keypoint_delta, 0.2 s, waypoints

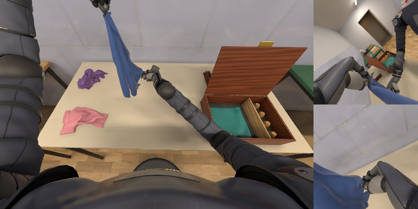R -78 430 473, -83 41 39, 42 0 91, 0, tips 15 41 125, 22 50 125, 6 46 125, -12 47 122, -28 49 109. L -156 117 428, 45 89 7, -88 43 19, 0, tips 18 -37 125, 21 -50 125, 6 -47 126, -13 -47 121, -28 -49 109. Base. Head 0 57. Camera 623, 0 84 54, 100 0 0

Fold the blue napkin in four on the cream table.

R519477509503517484505516493t503530486i497483492m500493496r500501500l500501500 L493505505492502507493503512t501465483i499518492m499508495r500500500l500500500 B500500500
